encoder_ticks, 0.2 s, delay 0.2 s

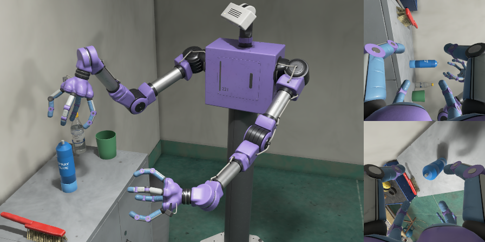R joints 57 30 84 82 -153 -60, 713 -525 327, 44 -16 -88, -33 88 -33, 129, tips 0 -74 179, 74 0 179, 0 74 179, -74 0 179. L joints 49 -13 33 -114 70 -74, 811 -155 126, 34 -94 0, 64 23 73, 129, tips 0 75 179, 74 0 178, 0 -74 178, -74 -1 178. Camera 1932 601 1089, -81 -40 -44, -44 90 -2
2698,2389,3003,2986,309,1367,129,0,-74,179,74,0,179,0,74,179,-74,0,179,2609,1901,2425,756,2845,1205,129,0,75,179,74,0,178,0,-74,178,-74,-1,178

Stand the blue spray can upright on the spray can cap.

2703,2390,3009,3003,288,1387,129,0,-75,179,74,0,179,0,75,179,-74,0,179,2609,1901,2425,756,2844,1205,130,0,75,178,75,0,178,0,-74,179,-74,-1,178
